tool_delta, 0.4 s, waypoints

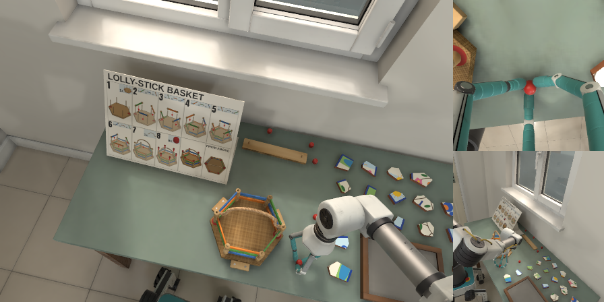R 275 959 152, -8 98 -19, 62 -10 -78, 12, tips 0 -10 198, 12 7 199, -12 7 199. Base. Camera 972, 5 88 47, 100 -6 0

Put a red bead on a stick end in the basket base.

R498499466500500499488t500511496i485493494m514491493 B500500500
